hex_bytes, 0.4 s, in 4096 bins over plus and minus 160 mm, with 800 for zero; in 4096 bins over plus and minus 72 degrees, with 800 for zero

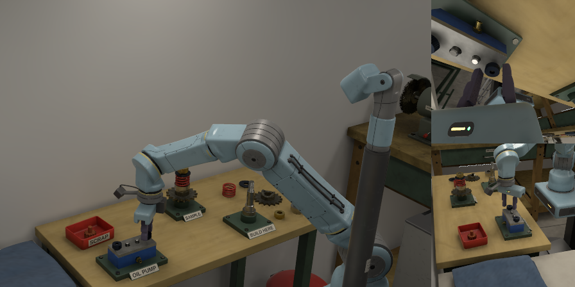R -124 946 1581, -1 100 0, 18 1 98, 37. Base. Camera 1029, 2 40 92, 100 -6 0

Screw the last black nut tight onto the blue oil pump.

8AF7A47FB8028002547D8800800800
